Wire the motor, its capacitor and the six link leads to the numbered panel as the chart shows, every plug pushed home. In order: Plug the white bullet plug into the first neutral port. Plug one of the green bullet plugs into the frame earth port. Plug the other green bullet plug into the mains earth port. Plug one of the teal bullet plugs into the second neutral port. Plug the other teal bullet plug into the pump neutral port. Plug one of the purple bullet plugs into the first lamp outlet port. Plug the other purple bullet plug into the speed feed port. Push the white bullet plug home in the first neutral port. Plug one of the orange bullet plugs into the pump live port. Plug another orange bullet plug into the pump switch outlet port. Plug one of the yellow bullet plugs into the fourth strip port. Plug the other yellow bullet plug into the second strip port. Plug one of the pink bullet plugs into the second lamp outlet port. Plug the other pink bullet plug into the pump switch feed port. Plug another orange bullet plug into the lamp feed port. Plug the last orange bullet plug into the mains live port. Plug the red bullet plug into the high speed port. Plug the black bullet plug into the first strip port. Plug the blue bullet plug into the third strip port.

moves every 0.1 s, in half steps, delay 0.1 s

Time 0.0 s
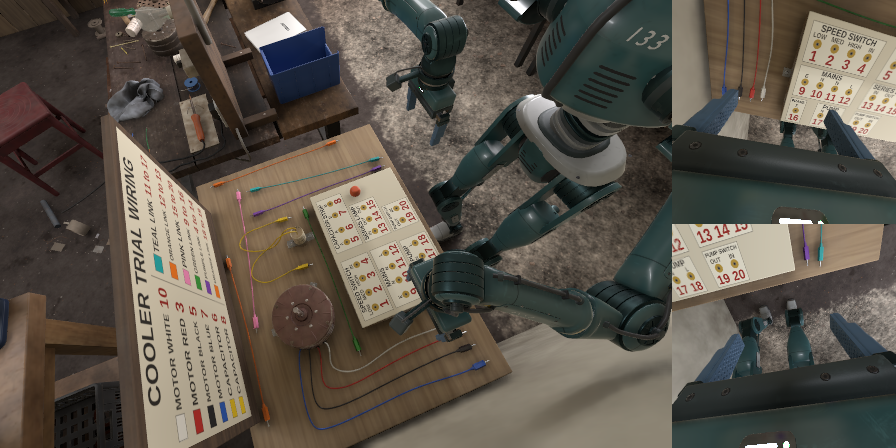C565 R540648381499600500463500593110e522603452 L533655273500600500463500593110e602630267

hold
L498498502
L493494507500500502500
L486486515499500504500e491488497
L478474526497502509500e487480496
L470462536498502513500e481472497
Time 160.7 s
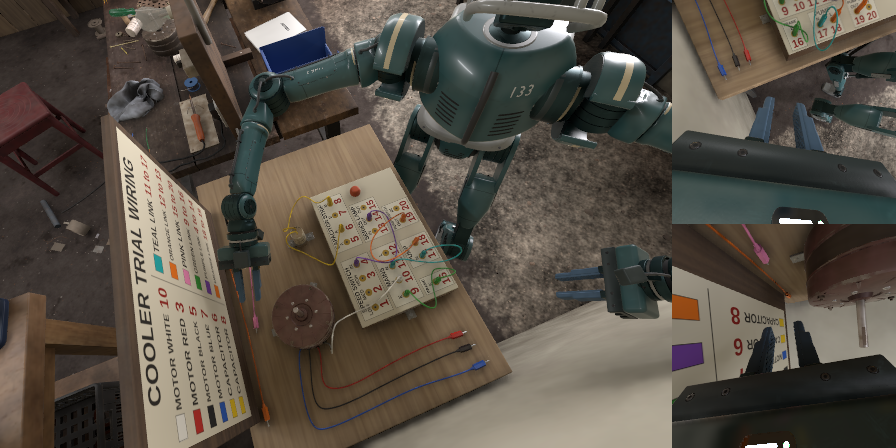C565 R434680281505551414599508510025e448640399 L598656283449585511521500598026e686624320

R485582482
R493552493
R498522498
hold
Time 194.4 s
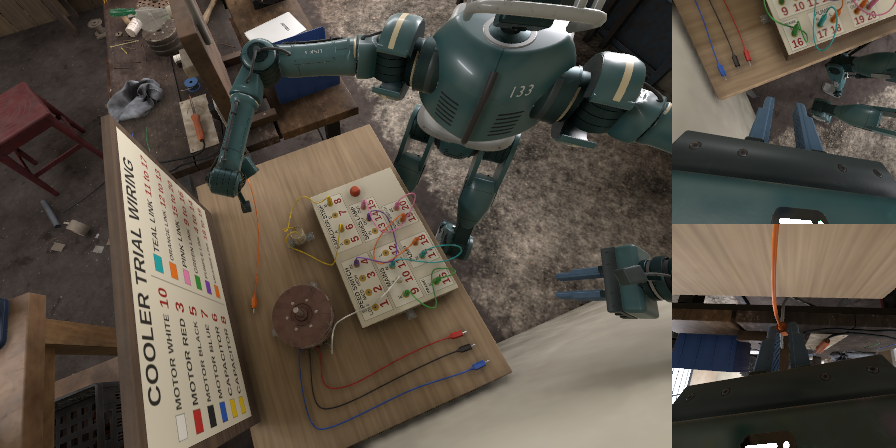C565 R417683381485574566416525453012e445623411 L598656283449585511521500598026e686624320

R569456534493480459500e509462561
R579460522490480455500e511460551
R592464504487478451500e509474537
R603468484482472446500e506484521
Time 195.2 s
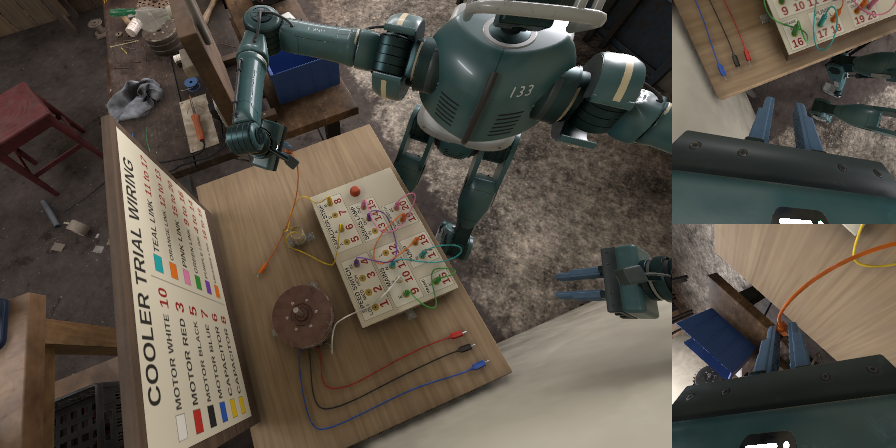C565 R456669380521585548473552419012e447615428 L598656283449585511521500598026e686624320

R597488428469470451500e499482460
R592492423469472453500e499480451
R589496417468472455500e500484443
R584498414466474459500
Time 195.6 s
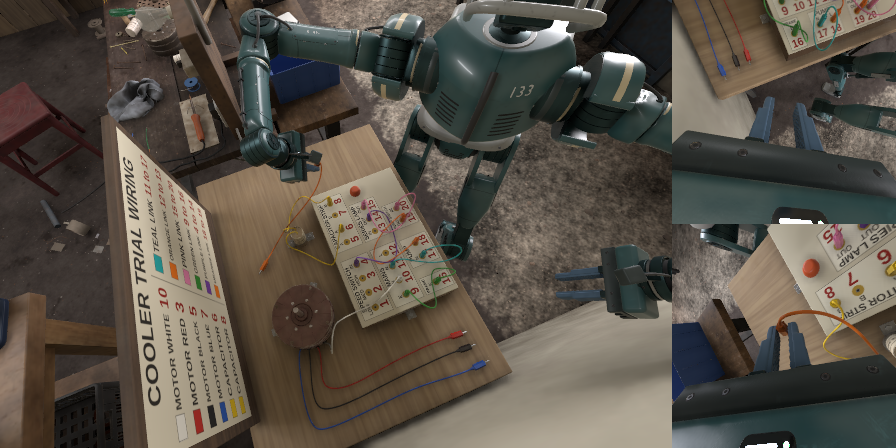C565 R476666365541583537509536407012e447612420 L598656283449585511521500598026e686624320

R580504411469478465500e501508435
R577510409470480471500e503512428
R573518406475484476500e510508419
R567528407480490481500e515508414
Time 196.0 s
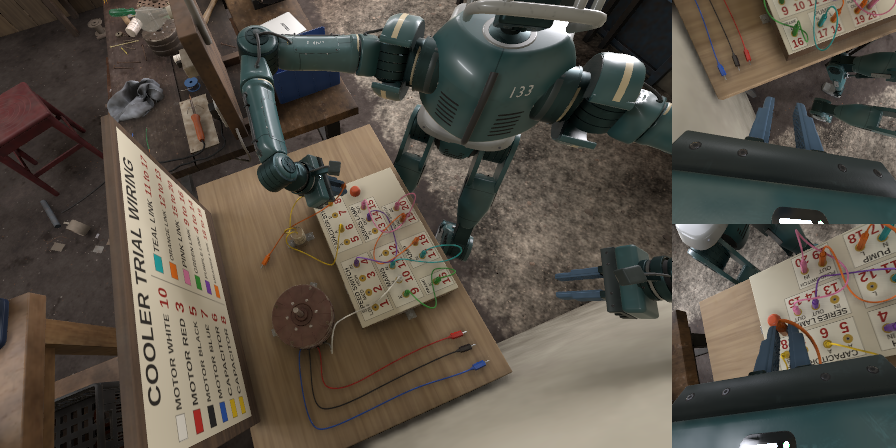C565 R493667347555579528531511406012e447612405 L598656283449585511521500598026e686624320

R554544417488496490500e518512420
R539558434
R525566457498500498500
R513568479
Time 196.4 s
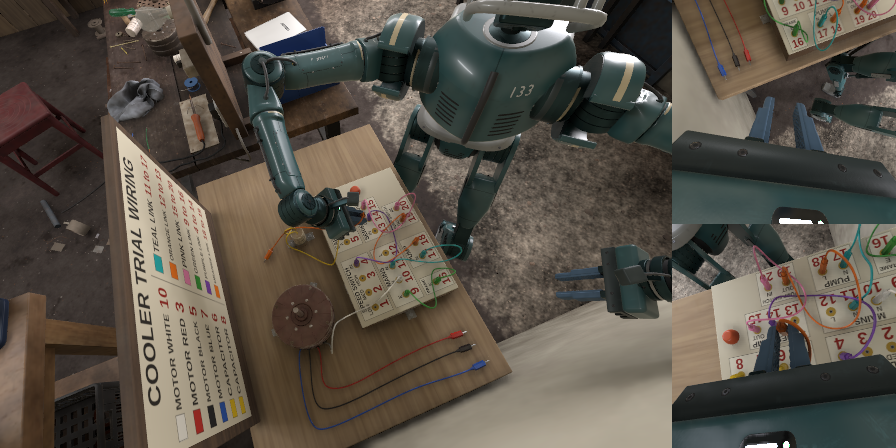C565 R503677331559577525535503406012e451615388 L598656283449585511521500598026e686624320

R513554496
R521536504e503508491
R530520511e503498493
R533508512
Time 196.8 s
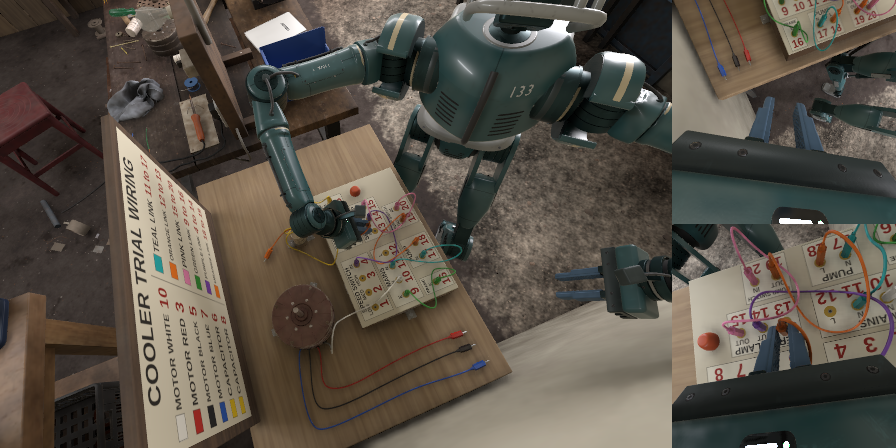C565 R507688331560577524535502406012e452620384 L598656283449585511521500598026e686624320

R522502508
hold
hold
hold
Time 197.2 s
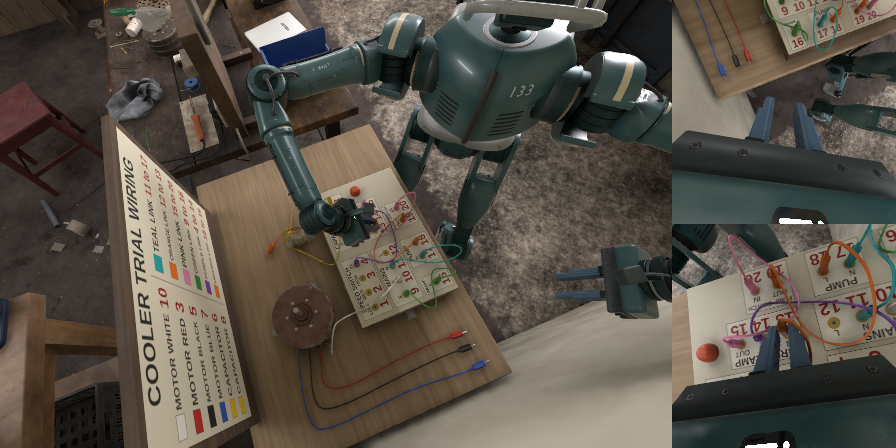C565 R511688332559577524535502406012e452619384 L598656283449585511521500598026e686624320

hold
hold
hold
R502512500500498498500
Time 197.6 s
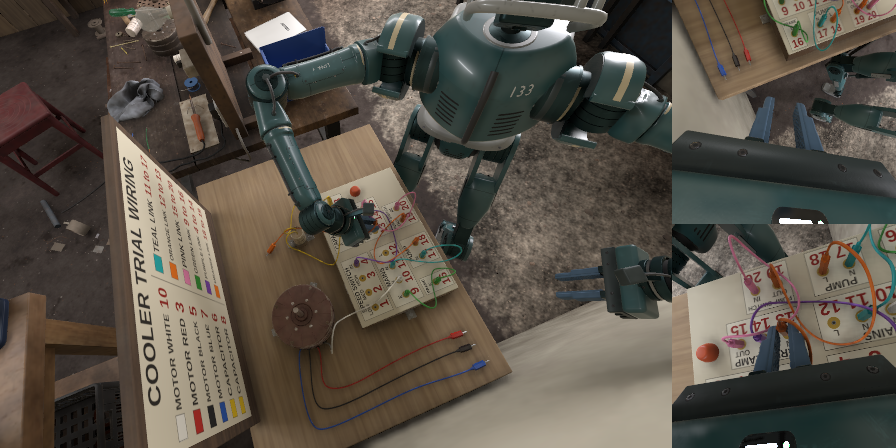C565 R511688332560577524535502406012e452619384 L598656283449585511521500598026e686624320

R502522502497496496500
R502518500
R500512500
R500510500
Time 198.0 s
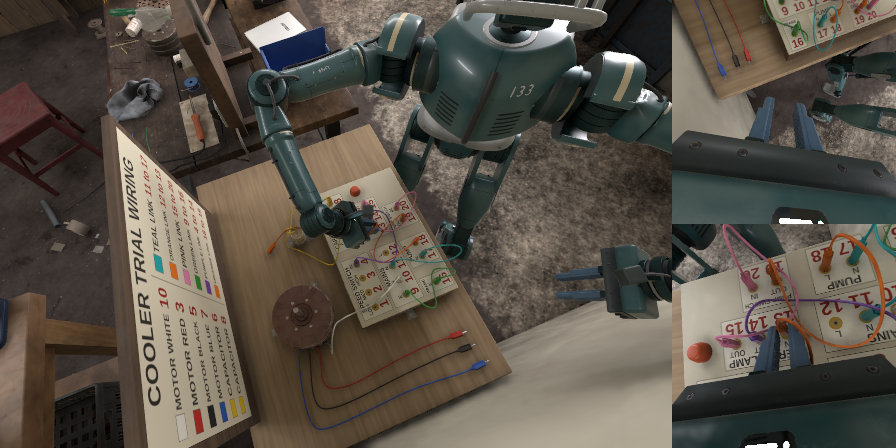C565 R511691332560576524537501407012e452622383 L598656283449585511521500598026e686624320

R500510500
R500514500
R500520500
R500524500
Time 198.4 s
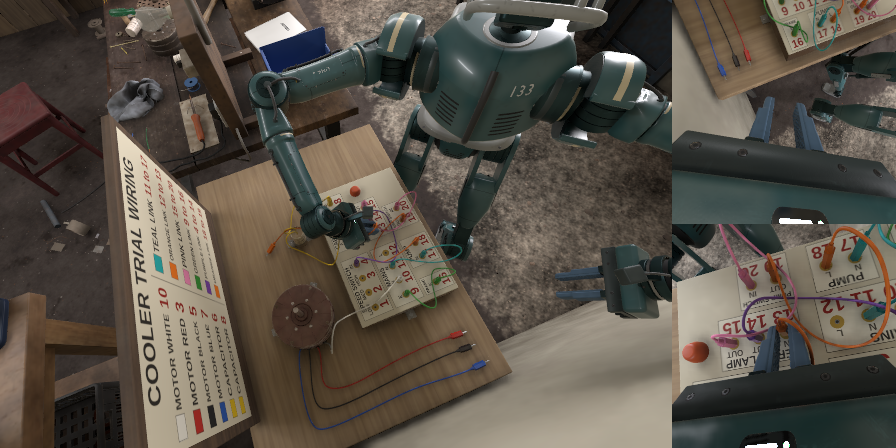C565 R511693332561576524537501407012e453623383 L598656283449585511521500598026e686624320

R500524500
R500524500
R500520500
R500522500
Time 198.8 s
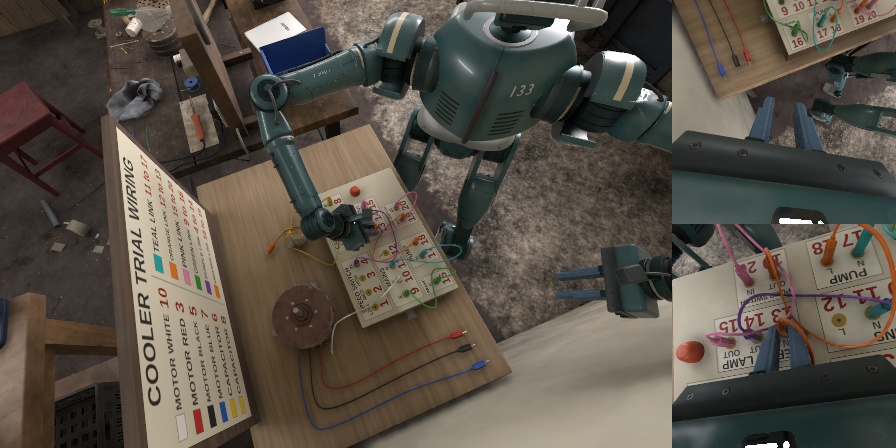C565 R511695332561575525537500407012e453624382 L598656284449585511521500598026e686624320

R500520500
R500512500e502494498
R500504500
R500502500
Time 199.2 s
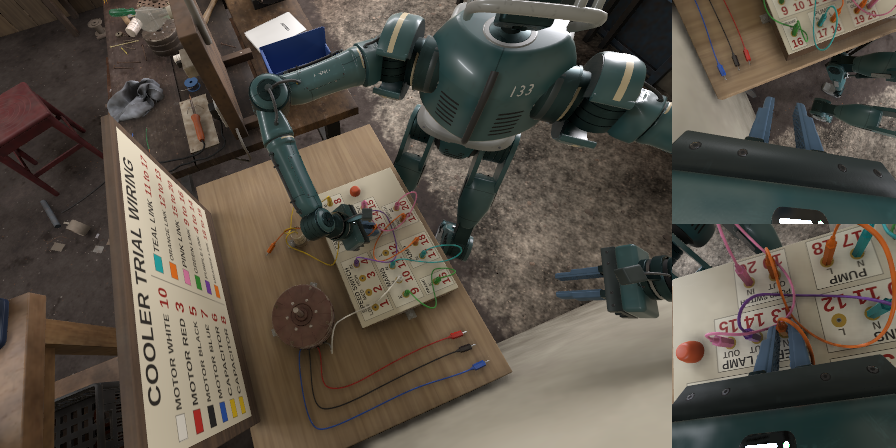C565 R511695332561575525537500407012e453624382 L598656284449585511521500598026e686624320

hold
hold
hold
R500502500500500500513
hold
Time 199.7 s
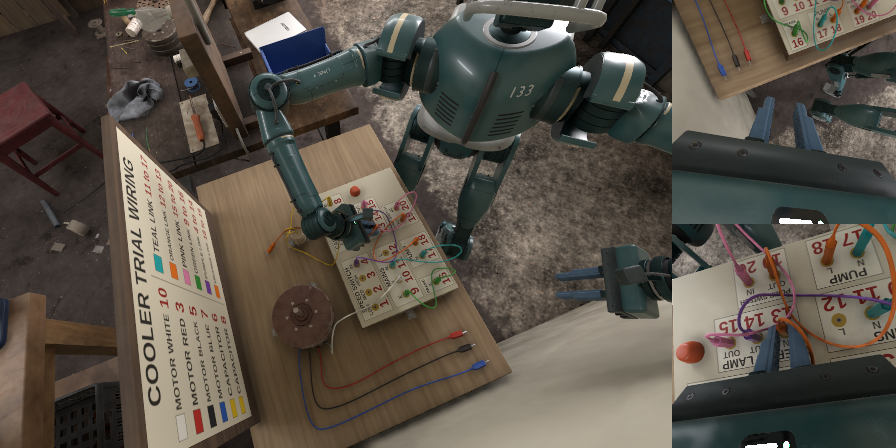C565 R511695332561576524537501407012e453623382 L598656283449585511521500598026e686624320

hold
hold
R498494498
R485468495500500502500
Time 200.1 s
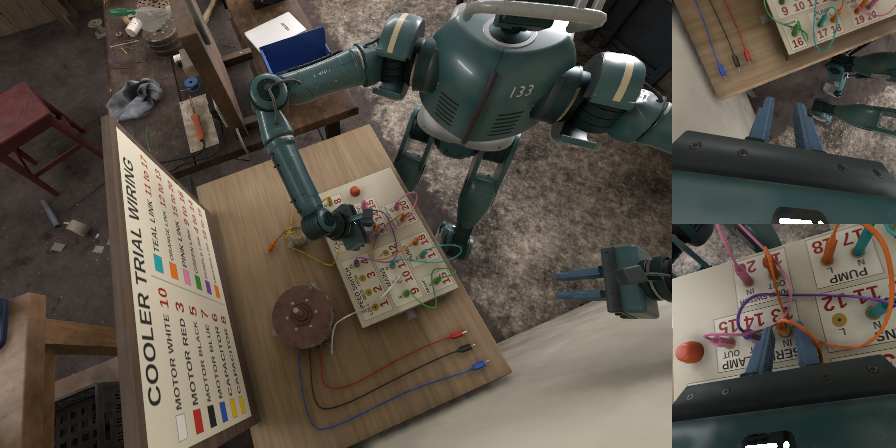C565 R511695333561576525537501407025e453623382 L598656283449585511521500598026e686624320

R470436491501502508500
R458414491503508528500e503434516
R448404493507516550500e513408514
R438404495507526562500e519402517
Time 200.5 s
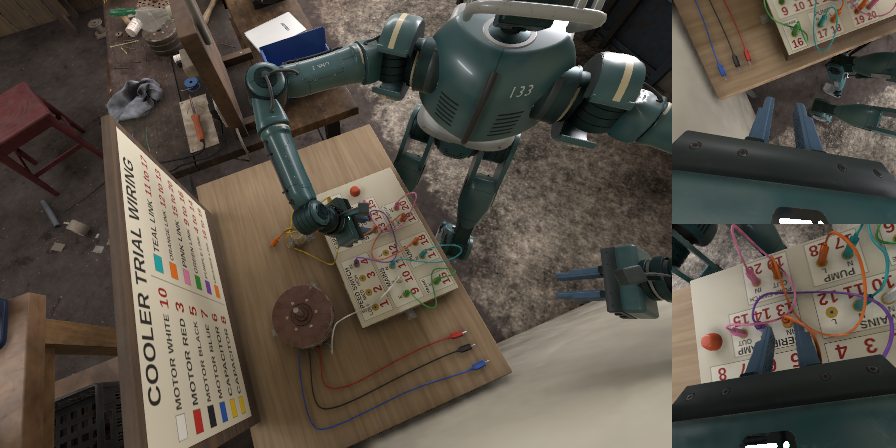C565 R505683331554581524534505406025e453616385 L598656283449585511521500598026e686624320

R424406495503534564500
R412418495500542559500
R400430496499548551500e506462532
R387450496501552540500
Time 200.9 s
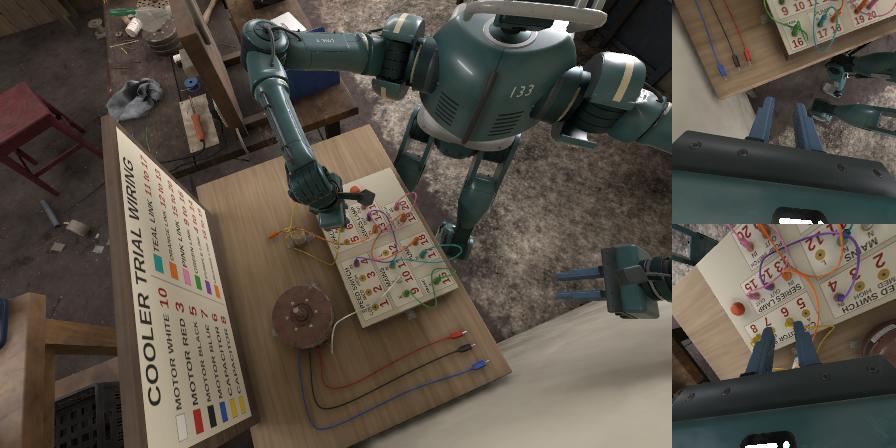C565 R490664329519597517505516401025e456598390 L598656283449585511521500598026e686624320

R380472497504556532500
R378502497512556530500
R380528497520554533500e504518465
R390554497528548542500
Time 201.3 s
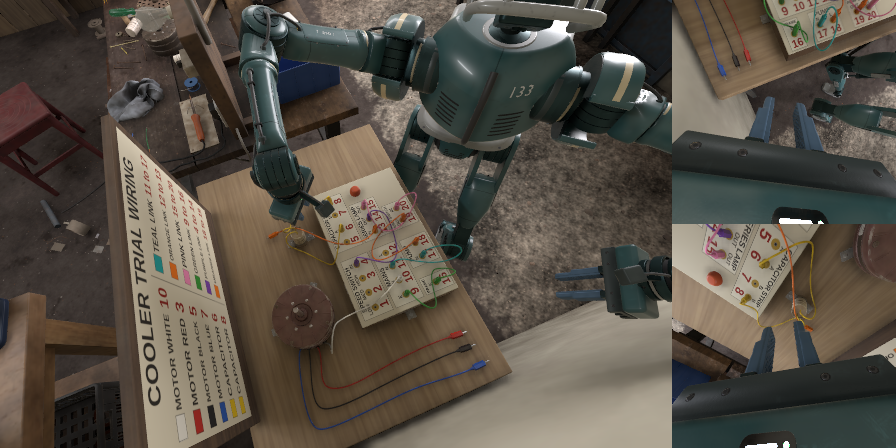C565 R465657329499599517462515409025e456596393 L598656283449585511521500598026e686624320

R408564498530540545500
R447544499520524533500
hold
hold
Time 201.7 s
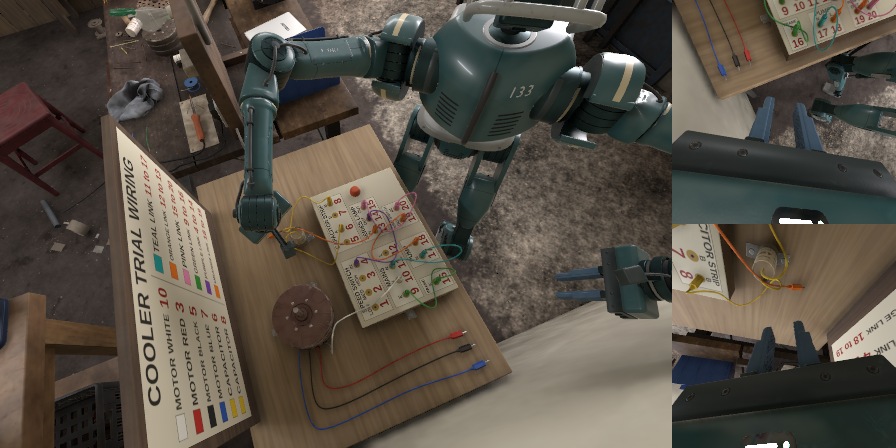C565 R446668328480591537433515427025e459601380 L598656283449585511521500598026e686624320

hold
hold
hold
R500502500
hold
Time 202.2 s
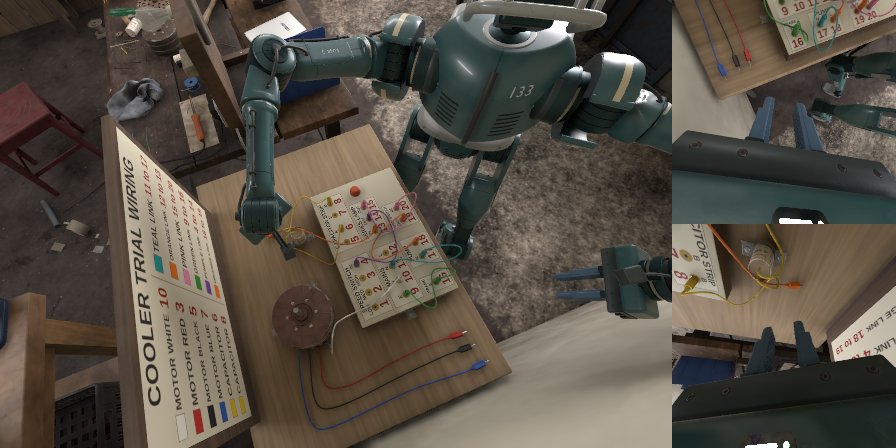C565 R446668328479590538433514427025e460601380 L598656283449585511521500598026e686624320

hold
hold
R490526510500494498500e484522513
R479548518497486494500e472534527
R479550518492470489500e467534544
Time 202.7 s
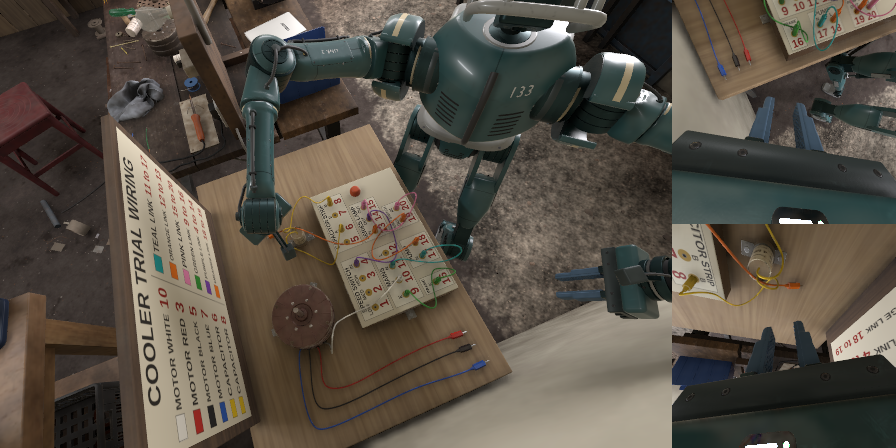C565 R445670329479590537434515426025e458603381 L598656283449585511521500598026e686624320

R486536513487454486500e466532559
R490528510485444486500
R489526508486442488500
R489526508486442492500
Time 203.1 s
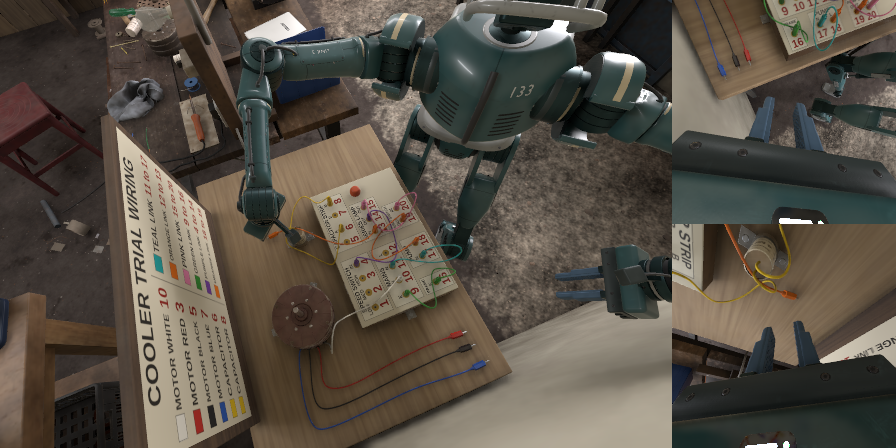C565 R441679332478595523461513409025e451609392 L598656283449585511521500598026e686624320

R491526508487444494500
R493528505487444498500
R493534505490448500500
R493546505492464499500
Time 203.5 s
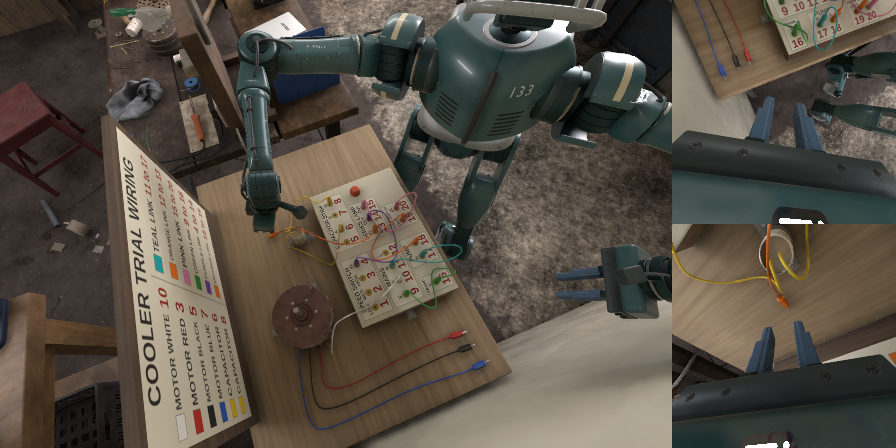C565 R440684333476597503504504400025e447614404 L598656283449585511521500598026e686624320

R495552505496482501500
R496536503
R500512500500498500500
R500500500
